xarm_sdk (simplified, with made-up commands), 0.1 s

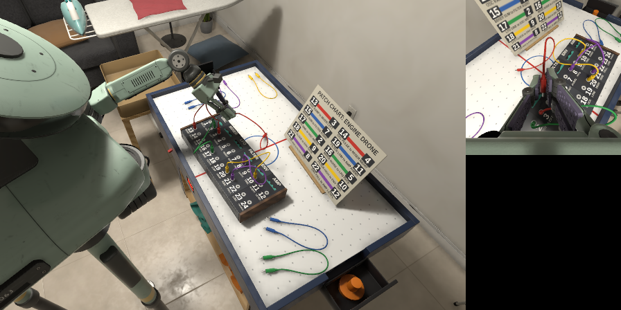R 675 51 943, 24 -67 -70, -95 -32 -2, 11. Base. Camera 103 -459 1660, 47 41 -78, 66 -75 0
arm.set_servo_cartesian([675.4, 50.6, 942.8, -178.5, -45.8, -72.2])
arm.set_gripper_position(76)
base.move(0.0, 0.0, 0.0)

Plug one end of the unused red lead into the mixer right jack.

arm.set_servo_cartesian([667.5, 48.3, 910.2, -179.4, -50.1, -71.1])
arm.set_gripper_position(54)
base.move(-0.1, 0.2, 0.0)
